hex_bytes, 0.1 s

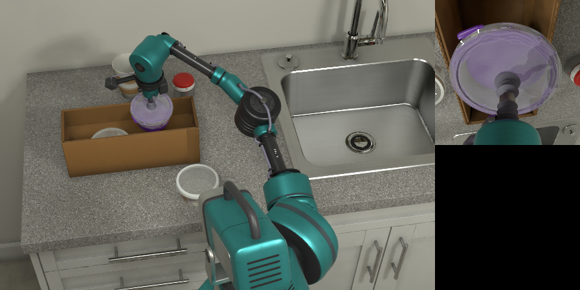R -169 1265 1303, -3 99 15, -38 -15 91, 0. Camera 1427, 0 73 68, 100 0 0

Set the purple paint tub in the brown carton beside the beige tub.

8047F28677E07FE800FFF
